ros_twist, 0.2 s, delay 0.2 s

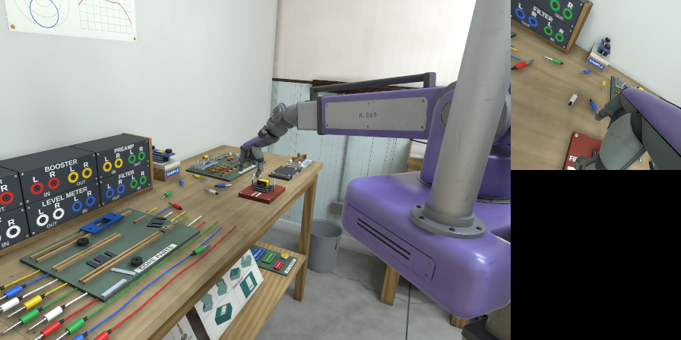R 670 171 105, -4 7 -100, 89 46 0, 36, tips 15 10 122, 15 85 123, 6 36 86, -9 31 78, -18 32 70. Base. Camera -312 568 466, 87 -37 -32, -38 -92 5

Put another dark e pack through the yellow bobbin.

twist: {linear: {x: -0.119, y: 0.212, z: 0.000}, angular: {x: -0.02, y: 0.00, z: -0.60}}
gripper: {position: 0.036}
thumb: {thumb_x: 0.000, thumb_y: 0.000, thumb_z: 0.000}
index: {index_x: 0.000, index_y: 0.000, index_z: 0.000}
middle: {middle_x: 0.000, middle_y: 0.000, middle_z: 0.000}
ring: {ring_x: 0.000, ring_y: 0.000, ring_z: 0.000}
little: {little_x: 0.000, little_y: 0.000, little_z: 0.000}
cmd_vel: {linear: {x: 0.000, y: 0.000}, angular: {z: 0.00}}
